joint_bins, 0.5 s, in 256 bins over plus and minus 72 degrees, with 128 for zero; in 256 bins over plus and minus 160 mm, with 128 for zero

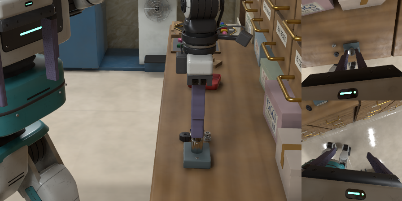R joints -15 137 46 121 -40 84 -126, 309 -208 1063, 0 0 -100, 0 -100 0, 128. L joints 109 3 -110 58 116 -85 77, 547 16 935, 0 0 -100, 44 -90 0, 29. Torso joints 288. Camera 923 -834 1400, -45 80 -40, 87 49 -1

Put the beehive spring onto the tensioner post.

128 128 128 128 128 128 128 255 128 128 128 127 128 127 127 79 128
